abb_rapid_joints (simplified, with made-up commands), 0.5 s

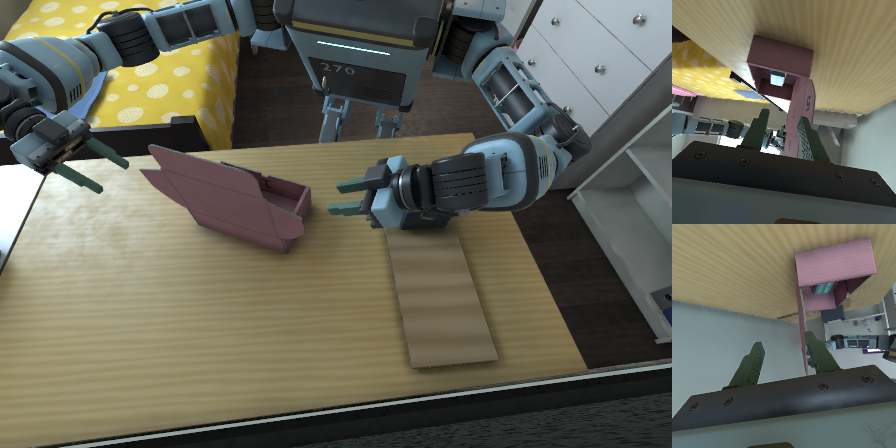R joints 117 53 -69 52 138 -91 -85, 629 -361 196, 11 87 -49, -99 8 -8, 57. L joints 113 38 -64 89 120 -70 -48, 568 73 203, -5 -82 -57, 100 -7 0, 40. Torso joints 296. Base. Camera 886 143 653, -50 -12 -86, -26 96 2
T_ROB_R: MoveAbsJ [117.0,52.9,-69.0,52.5,137.5,-90.6,-84.5], v10, fine, tool0;
T_ROB_R: g_MoveTo 57.2;
T_ROB_L: MoveAbsJ [112.6,38.0,-63.7,88.6,119.7,-69.6,-47.7], v10, fine, tool0;
T_ROB_L: g_MoveTo 40.4;
Set_torso [296.2];
Set_base [0.0,0.0,0.0];

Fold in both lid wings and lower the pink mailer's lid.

T_ROB_R: MoveAbsJ [116.9,52.8,-69.0,52.5,137.4,-90.4,-84.5], v10, fine, tool0;
T_ROB_L: MoveAbsJ [113.2,30.1,-61.3,72.8,122.4,-72.6,-55.5], v150, fine, tool0;
Set_base [0.1,0.0,0.0];
